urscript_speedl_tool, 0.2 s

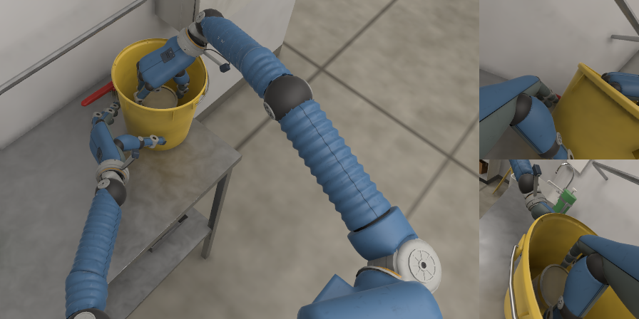R -51 1337 1070, -5 99 10, -89 0 -45, 76, tips 26 6 198, 26 144 200, 11 70 119, -19 65 107. L -114 1377 990, 52 42 74, 82 0 -58, 154, tips 27 17 196, 37 -167 198, 7 -168 200, -22 -169 194. Camera 1480, 13 83 54, 99 -15 0

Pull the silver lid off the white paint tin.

speedl(in_tool([0.000, 0.001, 0.000, 0.00, 0.00, 0.00]), a=5) # right
rq_move(154) # right
set_thumb([0.003, -0.006, 0.002]) # right
set_index([0.002, -0.034, 0.002]) # right
set_middle([0.000, 0.000, 0.000]) # right
set_ring([0.000, 0.000, -0.005]) # right
speedl(in_tool([0.000, 0.000, -0.001, 0.00, 0.00, 0.00]), a=5) # left
rq_move(0) # left
set_thumb([0.000, 0.000, 0.000]) # left
set_index([0.000, 0.000, 0.000]) # left
set_middle([0.000, 0.000, 0.000]) # left
set_ring([0.000, 0.000, 0.000]) # left
